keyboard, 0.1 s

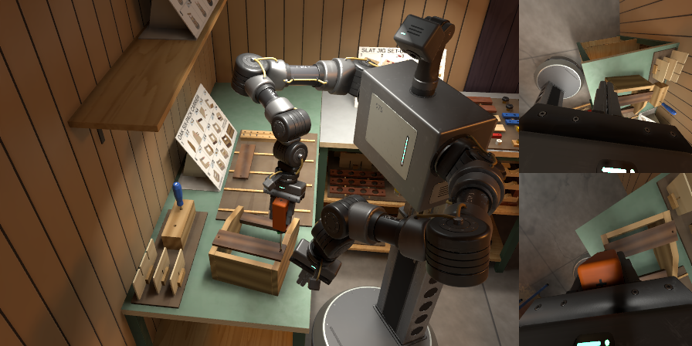R 32 958 929, -14 95 -28, -90 -1 43, 42. L 80 953 702, -28 95 15, -84 -32 45, 0. Base. Camera 1264, -2 65 76, 100 3 0

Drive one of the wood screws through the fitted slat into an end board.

R> f1 x10 L> z5
